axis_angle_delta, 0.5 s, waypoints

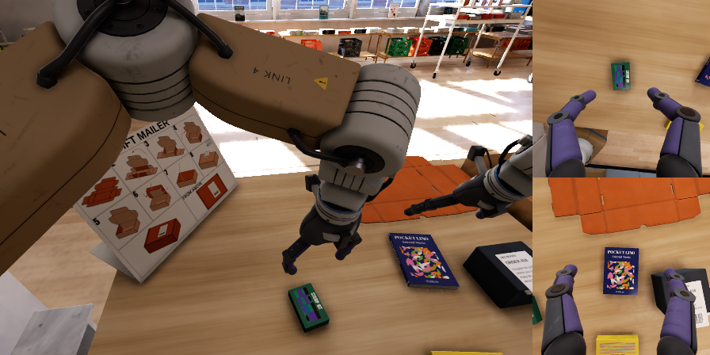R 606 -189 170, 44 14 -88, 30 -96 0, 126, tips 0 -74 146, 0 74 147. L 390 44 171, 11 9 -99, 63 -78 0, 77, tips 0 47 146, 0 -46 146. Base. Head 21 37. Camera 102 30 565, 74 28 -61, 36 -93 0

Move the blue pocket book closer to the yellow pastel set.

right position: 0.0 0.0 -10.3; thumb: 0.0 0.2 0.0; index: 0.0 -0.1 0.0
left position: 0.0 0.0 -10.3; gripper: 7.7; thumb: 0.0 -0.1 0.0; index: 0.0 0.1 0.0
base: 0.0 0.0 0.0
